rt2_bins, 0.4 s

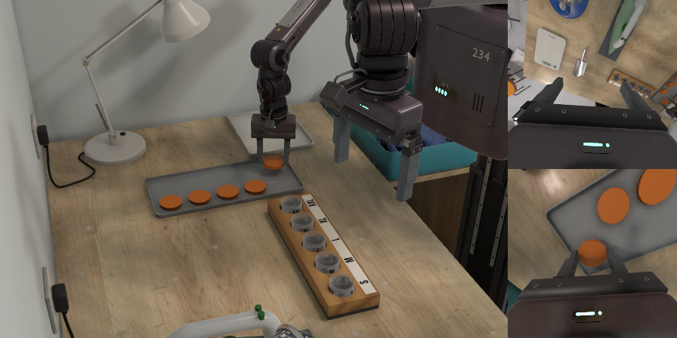R 223 -471 849, 0 0 -100, 77 -64 0, 54. L 557 178 1269, 0 0 -100, 0 -100 0, 110. Base. Camera 1148 722 1774, -49 -68 -53, -81 59 -1

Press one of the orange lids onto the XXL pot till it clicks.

0 128 128 146 128 128 128 152 128 128 128 128 128 128 0 128 128 128
